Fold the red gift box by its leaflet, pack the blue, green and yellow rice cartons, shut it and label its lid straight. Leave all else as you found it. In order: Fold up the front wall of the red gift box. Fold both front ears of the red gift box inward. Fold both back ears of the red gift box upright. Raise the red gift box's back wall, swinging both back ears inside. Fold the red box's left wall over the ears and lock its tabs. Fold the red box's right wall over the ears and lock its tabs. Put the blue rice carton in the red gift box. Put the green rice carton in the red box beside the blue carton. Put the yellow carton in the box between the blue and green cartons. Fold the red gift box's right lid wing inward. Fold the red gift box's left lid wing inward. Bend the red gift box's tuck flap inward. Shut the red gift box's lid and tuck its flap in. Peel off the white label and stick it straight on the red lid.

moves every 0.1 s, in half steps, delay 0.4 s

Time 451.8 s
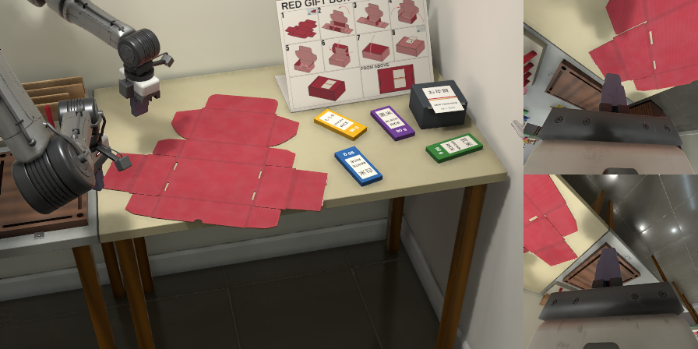C540 R402757560500600500461500408000e415684483 L417761632486599502570511429000e361693677

R374508514500524500500e410532520 L427502439502476506500
R372506515500526500500e406526520 L426502441502476506500
R372506515500526500500e388522516 L427504442502476506500
R374506514500524500500e355512506 L429502441504476505500
R372508513501524502500e337498502 L427502442504474505500
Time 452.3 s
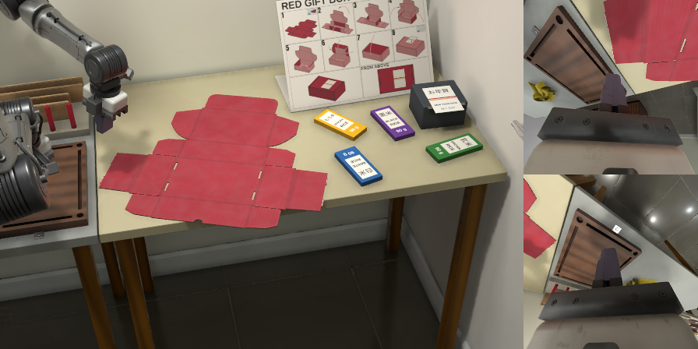C540 R369759564500600500442500419000e395695487 L398762616481598501583516447000e349697670

R370508512501526502500e326480505 L426502441501474504500
R378508514500524500500e330466509 L430502443501476504500
R398506511500520500500e355460513 L443500453501482504500
R426502508500514500500e404468512 L458500464502486503500
R464500505 L480500480501492502500
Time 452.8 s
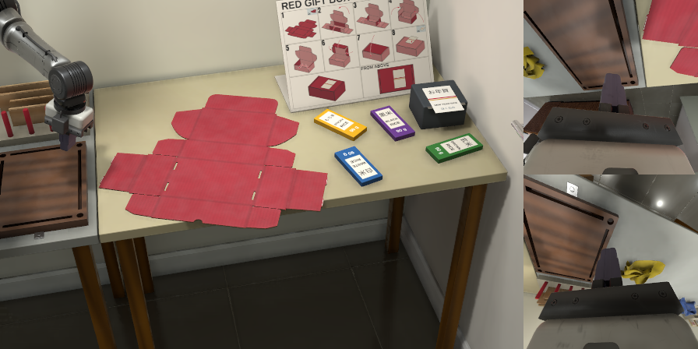C540 R333761569499600500423500436000e353698491 L377762600476597498593522469000e332700658

R490500503
hold
hold
hold
B502500504
